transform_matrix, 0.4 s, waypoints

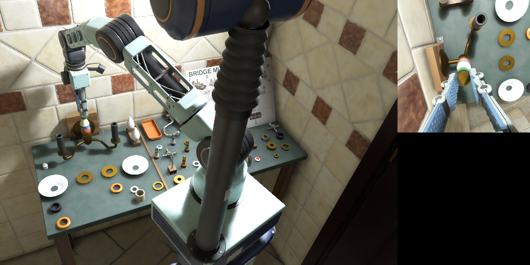R 659 87 204, 0 1 -100, -99 14 0, 24. Base. Camera -355 473 1049, 53 -52 -67, -64 -76 9
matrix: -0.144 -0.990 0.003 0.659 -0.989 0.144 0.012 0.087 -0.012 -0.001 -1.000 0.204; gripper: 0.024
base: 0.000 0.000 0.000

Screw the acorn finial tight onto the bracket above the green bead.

matrix: -0.703 -0.711 0.002 0.659 -0.711 0.703 0.002 0.086 -0.003 0.000 -1.000 0.204; gripper: 0.018
